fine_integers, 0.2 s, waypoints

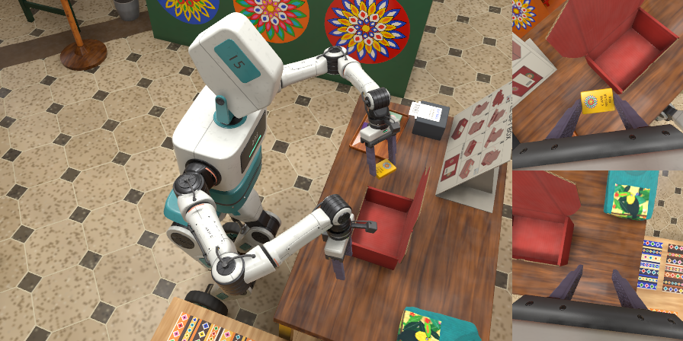R 515 -233 981, 20 0 -98, 1 -100 0, 70. L 538 181 957, 27 -19 -94, -59 -81 -1, 75. Base. Camera 544 -918 2233, -25 57 -78, 93 37 -2
51514,-23325,98150,-31209,-96,-3211,7009,53829,18138,95732,28542,-9271,4958,7468,0,0,0

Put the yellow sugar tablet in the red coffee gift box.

51480,-23321,98154,-31201,-96,-3211,7009,55115,13795,96049,29801,-5578,5280,7277,-4,-3,-2
